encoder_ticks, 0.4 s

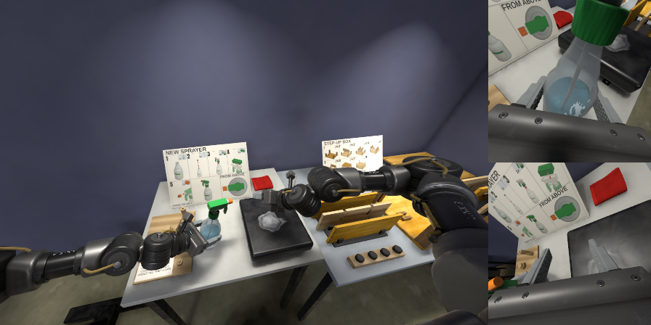R joints 81 50 -96 128 -39 -50 -29, 555 -197 1011, 72 29 -63, 3 -92 -39, 66. L joints 66 35 -103 116 -6 -34 -112, 511 21 929, 49 -68 -55, -85 -52 -11, 75. Torso joints 793. Base. Camera 136 -20 1504, 79 -18 -59, -23 -97 0
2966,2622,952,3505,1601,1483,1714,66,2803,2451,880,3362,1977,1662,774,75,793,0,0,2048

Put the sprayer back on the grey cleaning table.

3107,2517,873,3334,1277,1619,1914,66,2630,2456,906,3343,2272,1690,586,68,794,0,0,2048
